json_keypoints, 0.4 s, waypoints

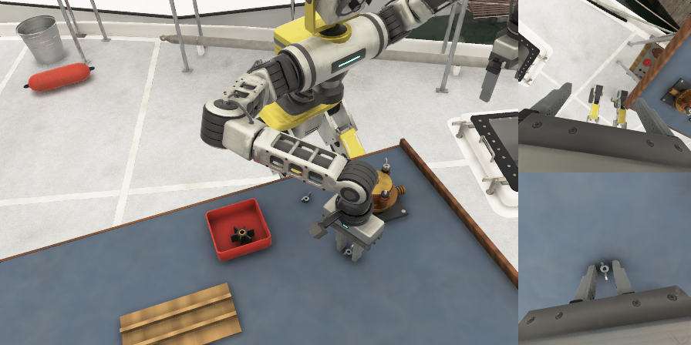R 495 -329 857, 0 0 -100, -98 -19 0, 28. L 459 131 1041, 0 0 -100, 0 -100 0, 110. Base. Camera 857 -721 1642, -61 34 -72, 55 83 -8
{"right": {"points": [494.2, -329.0, 977.0, 518.1, -324.5, 857.1, 471.0, -333.5, 857.0]}, "left": {"points": [459.0, 131.4, 1161.1, 459.0, 66.4, 1041.1, 459.0, 196.4, 1041.1]}, "base": [0.0, 0.0, 0.000]}

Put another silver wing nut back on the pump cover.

{"right": {"points": [494.3, -329.0, 974.3, 518.0, -324.5, 854.3, 470.9, -333.5, 854.3]}, "left": {"points": [458.9, 131.5, 1161.1, 459.0, 66.5, 1041.1, 458.9, 196.5, 1041.1]}, "base": [-0.1, 0.0, 0.000]}
